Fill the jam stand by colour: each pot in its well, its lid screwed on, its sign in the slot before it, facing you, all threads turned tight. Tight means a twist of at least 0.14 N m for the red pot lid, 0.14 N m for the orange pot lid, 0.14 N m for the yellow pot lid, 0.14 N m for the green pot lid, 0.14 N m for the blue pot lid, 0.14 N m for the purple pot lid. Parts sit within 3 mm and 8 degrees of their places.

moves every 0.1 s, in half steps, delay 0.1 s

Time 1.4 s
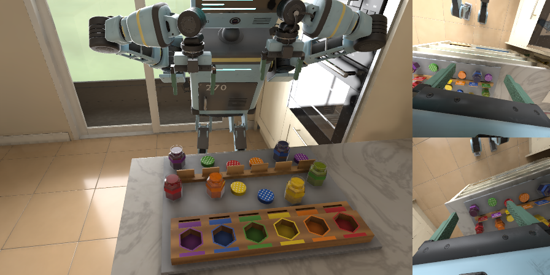C535 R489588442499600500600501504110e417549464 L562584464500600500600500503110e637549477

hold
B501498499
B504494496
B508488491
B512482487
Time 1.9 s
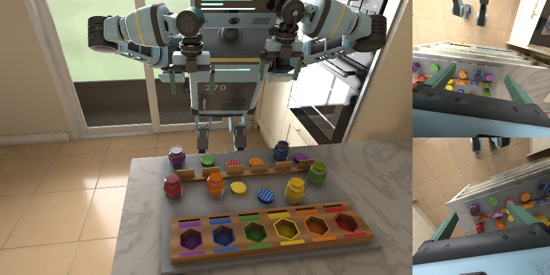C535 R485588441499600500600501503110e413549464 L559584462499600500600501502110e633549473

B516476483
B519472480
B521469478
B522466476
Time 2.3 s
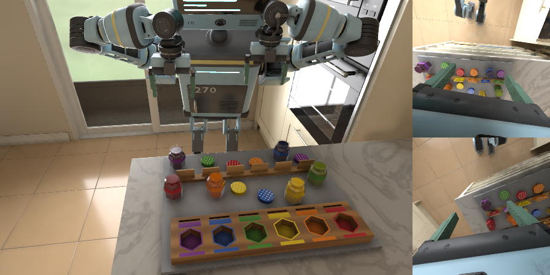C535 R467588435499600500600501497110e397549462 L542584451500600500600500496110e617549459

B523464475
B523464474
B522465475
B521467476
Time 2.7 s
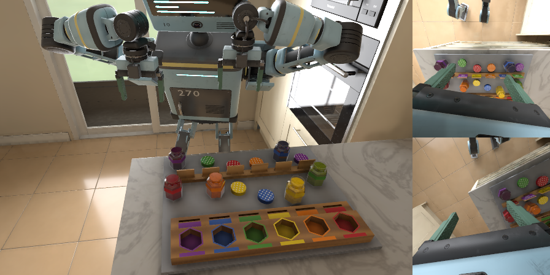C535 R443588429499600500599501489110e376549462 L519584440500600500599500488110e595549441

B520470478
B518474481
B515478484
B511483488
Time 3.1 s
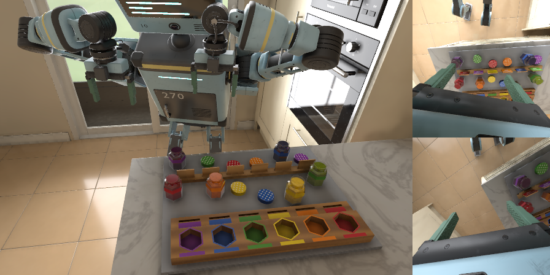C535 R425588426500600500599500483110e359549462 L501584431500600501598500482110e577549429

B507489492
B503495497
hold
hold
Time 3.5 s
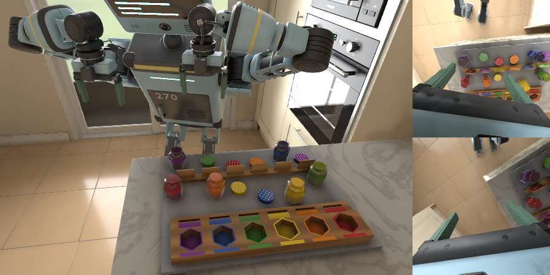C535 R420588425500600500598501482110e355549463 L497584430500600500598500481110e572549426

hold
hold
R483500514 L503514485500492500496
R465500531 L508530466500482500487
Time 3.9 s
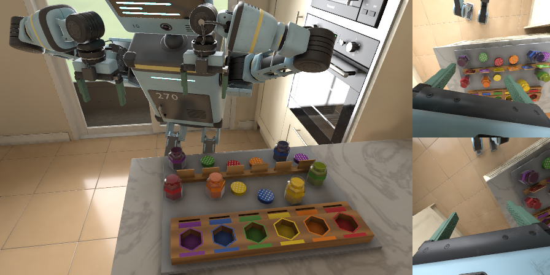C535 R419588426499600500598501482110e354549464 L497585429500600500599500483110e573549426

R442500551 L512548445500470500500
R429500561 L516564427500462500477
R438500553e451520563 L517574417500456500500
R457500538e468510548 L518578414500454500481
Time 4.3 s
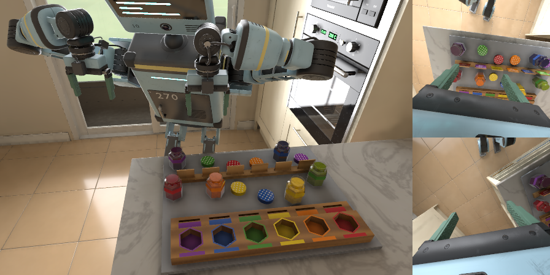C535 R406588438500600500598500482110e343554476 L500598414500600501599500510087e576557424

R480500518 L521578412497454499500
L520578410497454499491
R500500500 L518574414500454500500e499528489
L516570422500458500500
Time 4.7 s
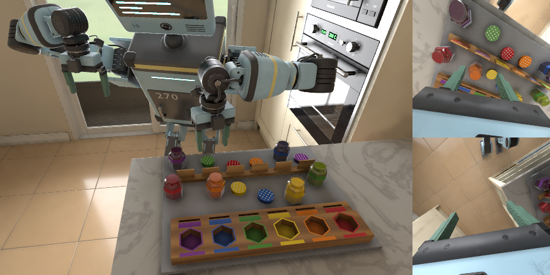C535 R404588440499600500598501482110e341554479 L504615395500600501590500544068e577565421

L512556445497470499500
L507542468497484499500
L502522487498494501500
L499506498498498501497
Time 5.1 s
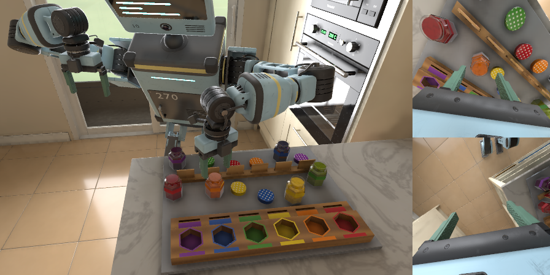C535 R404588440499600500598501482110e341554479 L506625386500600500582500557068e576569420

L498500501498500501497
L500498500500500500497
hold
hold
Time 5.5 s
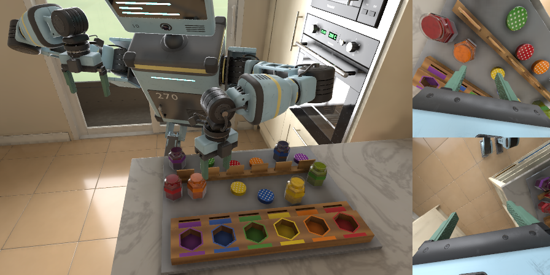C535 R404588440499600500598501482110e341554479 L506624386500600500582500557065e577569420

hold
L493486499
L480476497
L450480496500496500500
L425494494500492500500
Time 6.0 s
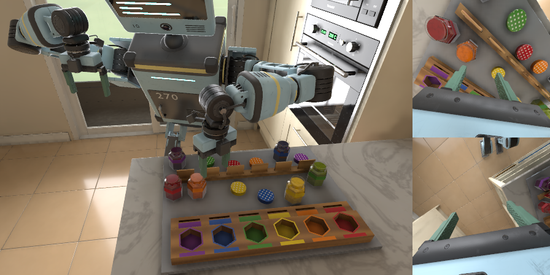C535 R404588440499600500598501482110e341554479 L503621386500600500582500557065e572568418

L438512496500494500500
L467524498500496500500e475500489
L490518499
hold
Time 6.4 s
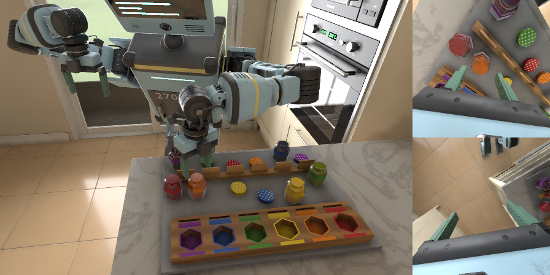C535 R404588440499600500598501482110e341554479 L492624386500600500579500561065e564567414

hold
hold
L500522500
L500546500
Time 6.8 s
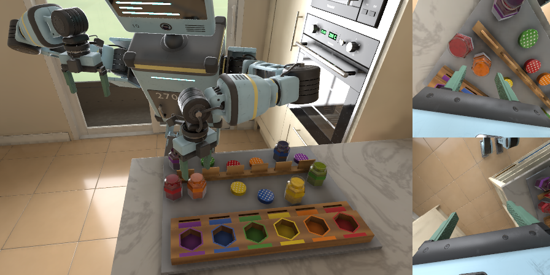C535 R404588440499600500598501482110e341554479 L492624386500600500579500561065e564568414

L500560500500498500500
L500560500
L500542500498500501500
L500522500498500501478
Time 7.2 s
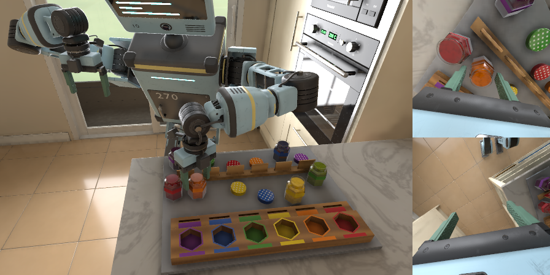C535 R404588440499600500598501482110e341554479 L492637386500600500579500561065e564574413

hold
hold
L500500500
L502496499
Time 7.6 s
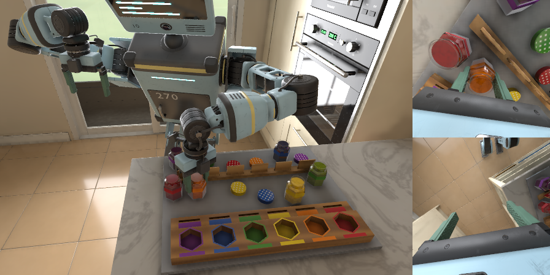C535 R404588440499600500598501482110e341554479 L492639386500600499579501561050e565575413

L510482497500502500500
L525466491500506500500
L558466476500512500500e540486521
L591472462500516500500e559492531
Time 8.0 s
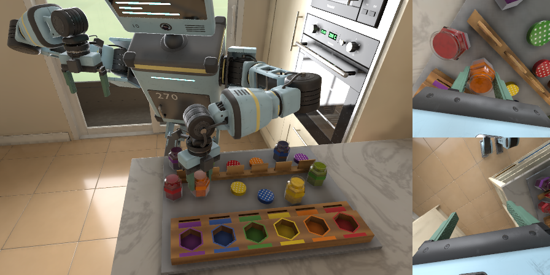C535 R403588440499600500598501482110e341554479 L498634383500600499582501557050e569573415

L610476456500520500500e564500535
L614478454500522500500e560500537
L612484455502522499500
L611482453500522500500
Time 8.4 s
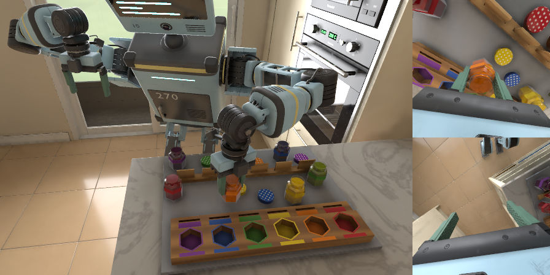C535 R404588440499600500598501482110e341554479 L522629372499600500590501544050e583573423

L614486454499522498500
L616488453499522498500
L614492454499522498500e523504519
L614496454500522500500e514502513
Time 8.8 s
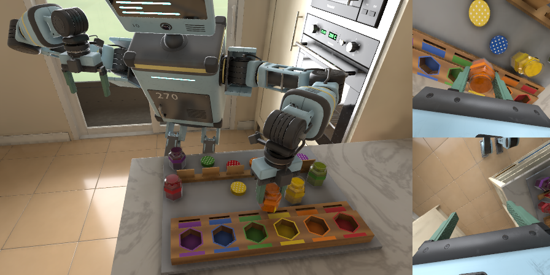C535 R404588440499600500598501482110e341554479 L547627362499600499596501528050e589575428

L609498454500522500500e505500504
L603500458499522498500
L573504467499516498500
L542514481499508498500
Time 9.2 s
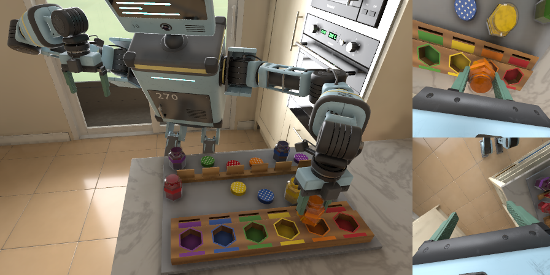C535 R404588440499600500598501482110e341554479 L569627353499600500599501514050e590576428

L516510491499504498500
hold
hold
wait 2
L500506500
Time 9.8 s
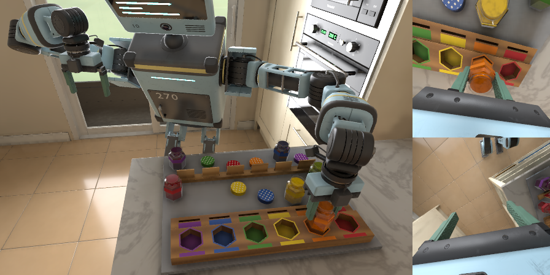C535 R404588440499600500598501482110e341554479 L571629352500600499599500513050e590577428

L501514502498500501500
L501518502
L499520503
L498524501
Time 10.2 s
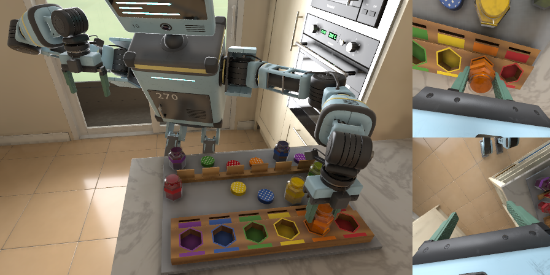C535 R404588440499600500598501482110e341554479 L571633352499600498599501513050e590579428

L500526500
L500516500
hold
hold
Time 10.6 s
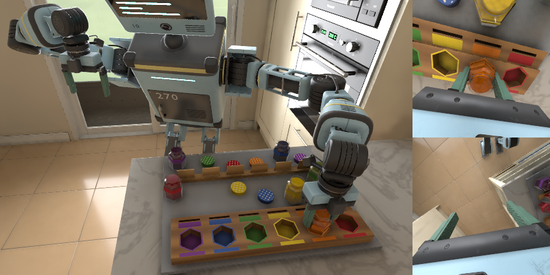C535 R404588440499600500598501482110e341554479 L571636352499600498599501513050e591580428

L500500500500500500510
hold
hold
hold
L500490500
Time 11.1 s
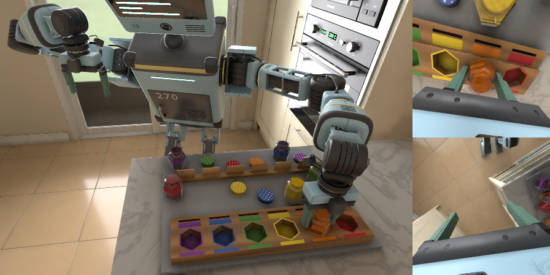C535 R404588440499600500598501482110e341554479 L571636352499600499599501513060e591580428

L500472500
L499448503500502500500
L497426511500504500500e502468508
L492434534500514500503
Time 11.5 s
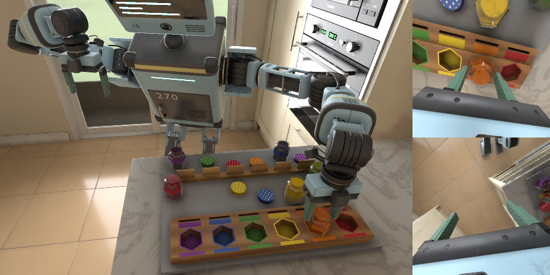C535 R404588440499600500598501482110e341554479 L571626353499600498599501511060e591576429

L485468571502530499500
L480500594502540499500
L478508602500542500500
L479510592500538500503
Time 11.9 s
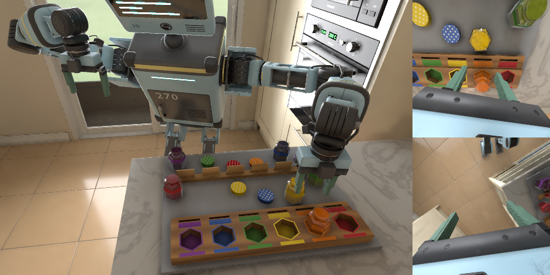C535 R404588440499600500598501482110e341554479 L567623371500600498599500485063e602577441

L485510566503528501500
L490510540503518501500
L496506518
L499502505
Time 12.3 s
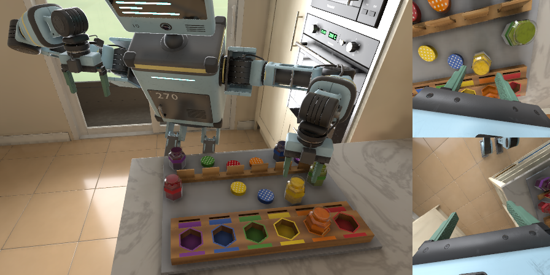C535 R404588440499600500598501482110e341554479 L565624381500600499596500471066e606580447

hold
hold
L500522500500502500500
L500546500
L502558499500502500500e502508503
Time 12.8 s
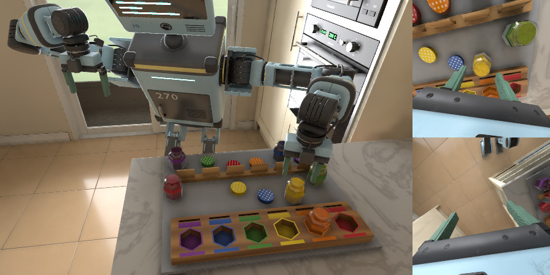C535 R404588440499600500598501482110e341554479 L565627381500600499595500470066e606581448

L502558499e499508503
L500542500e498508501
L500524500500500500477e498506501
hold
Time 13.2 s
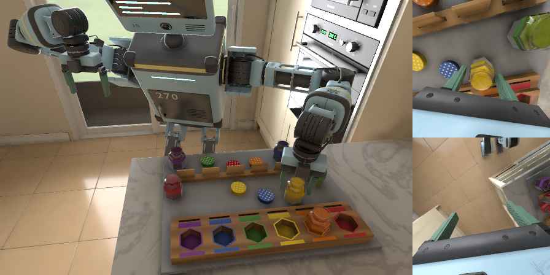C535 R404588440499600500598501482110e341554479 L565638381500600499595500469066e606582448

hold
hold
L500496500
L498480497500498500500
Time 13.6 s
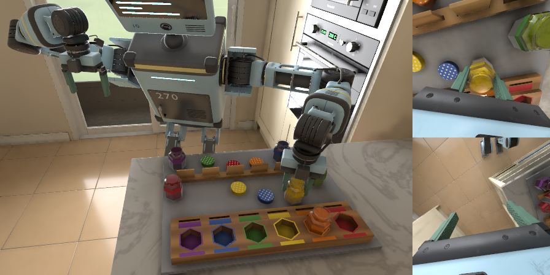C535 R404588440499600500598501482110e341554479 L565638381500600499595500469050e606582448

L494460490500496500504
L483444462500486500500
L471438433500474500500
L461442412500466500500e439462424
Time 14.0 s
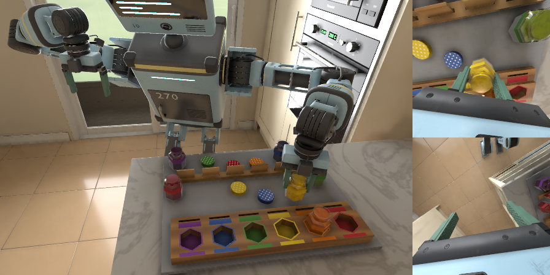C535 R404588441499600500598501482110e341554479 L562628373499600499598500480050e601579440

L457454405500462500500
L460484405497462499500
L463516415497466499500
L475532440500478500500
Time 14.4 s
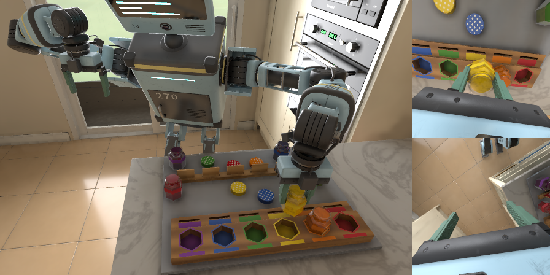C535 R404588440499600500598501482110e341554479 L552624353499600499600501507050e585574424

L488534470500488500500
L497522490
hold
hold
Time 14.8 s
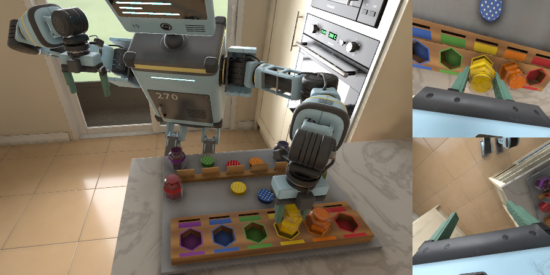C535 R404588440499600500598501482110e341554479 L551629349499600499599501512050e581576421

hold
L502508499
L502514499
L500518500
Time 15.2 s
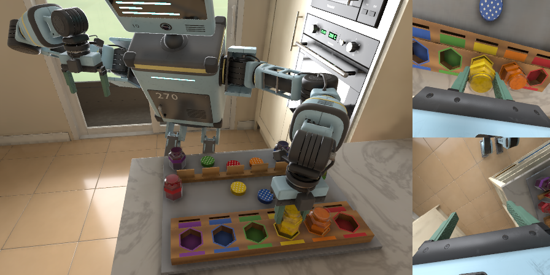C535 R404588440499600500598501482110e341554479 L551630349499600500599501512050e581577421

L500520500
L500524500e503502501
L500526500
L498516501
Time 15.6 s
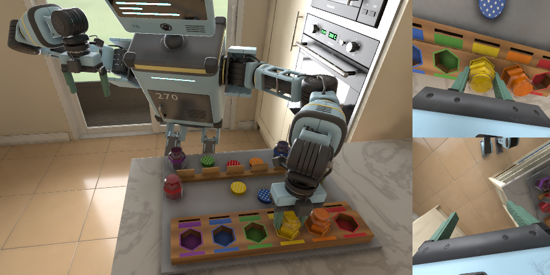C535 R404588440499600500598501482110e341555479 L551636349499600499599501512050e582579421

hold
hold
L500500500500500500510
hold
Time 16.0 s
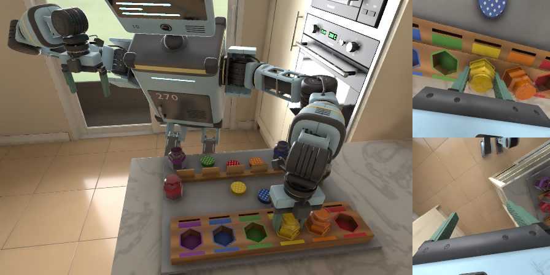C535 R404588440499600500598501482110e341554479 L551636349499600499599501512051e582579421

hold
hold
L500498500
L500482500
L500458500
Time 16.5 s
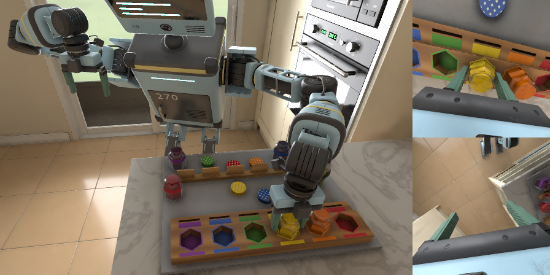C535 R404588440499600500598501482110e341554479 L551635349499600499599501512060e582578421

L500426504
L501408513500498500500
L509426548500492500500e535470533
L516460585500486500503e566482559
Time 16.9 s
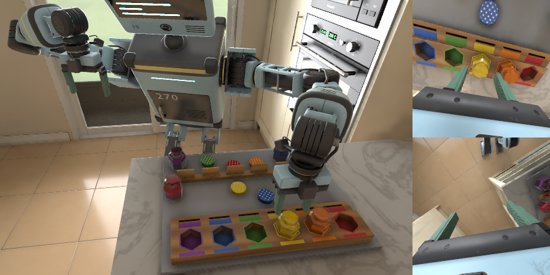C535 R403588440499600500598501482110e341554479 L551618354499600499599501515060e585572425

L523490609500482500500
L522508616501482502500
L521514617501482502500
L521516617503480501500
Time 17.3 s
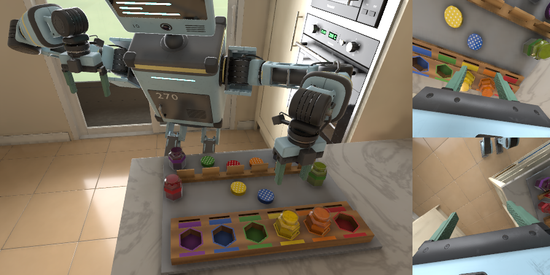C535 R404588440499600500598501482110e341554479 L556618378499600498596501528063e602575442

L521514617503480501500
L522514619503480501503
L522514619502482499500
L522514616502482499500
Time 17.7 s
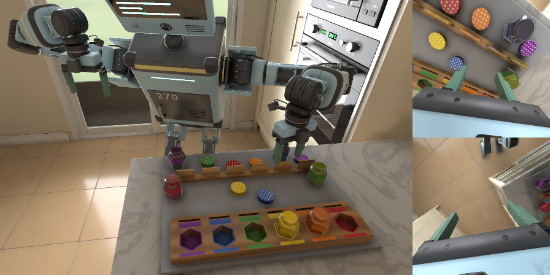C535 R404588440499600500598501482110e341554479 L561621403500600499591501541066e612583461

L519514611501482502500
Re498500501 L518514605501482502500e520544592
L513512580503486501500e513536571
L508510551503492501500e507518549
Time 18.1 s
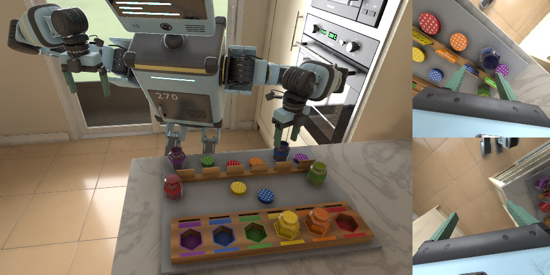C535 R404588441499600500598501482110e341554479 L566623424500600498585501552066e617591480

L505508525
hold
hold
L500522500500498500500
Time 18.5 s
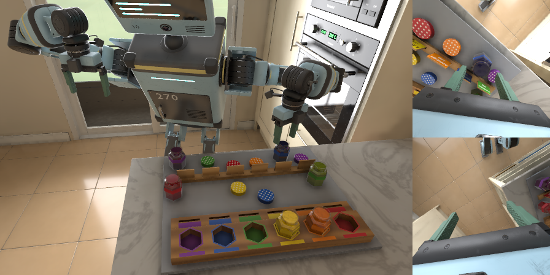C535 R404588440499600500598501482110e341554479 L566624427500600499585501553066e617592483

L501544502
L501558502
L500558500
L500542500
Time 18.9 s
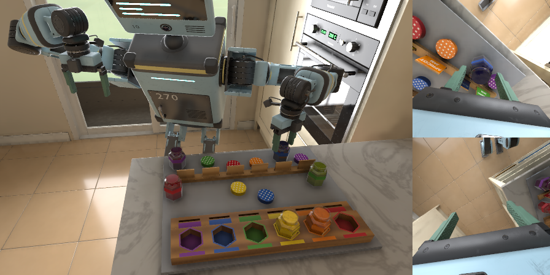C535 R404588440499600500598501482110e341554479 L566636428500600499584501554066e617592486

L500522500500500500477
L500508500
hold
hold
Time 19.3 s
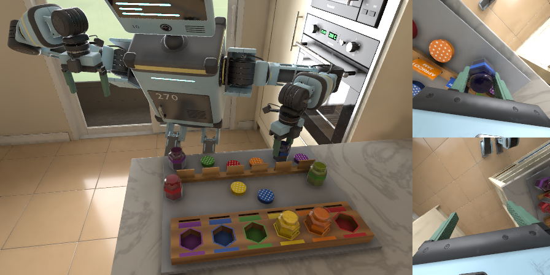C535 R404588440499600500598501482110e341554479 L566639428500600499584501554050e617592486

L499498498
L497478495
L492454486500502500504
L473434460500506500500
L454430432500510500500
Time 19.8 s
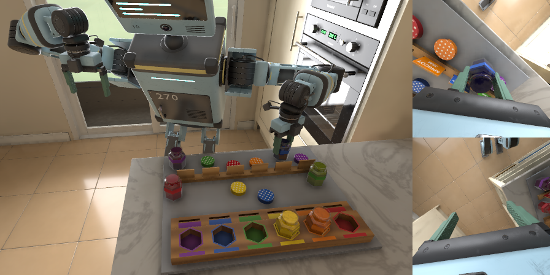C535 R404588440499600500598501482110e341554479 L565632425500600499585501553050e617590479

L440450407500514500500
Re500498500 L431476394500516500500e460450373
L429492391500516500500e447450378
L429498391497516499500e438460388
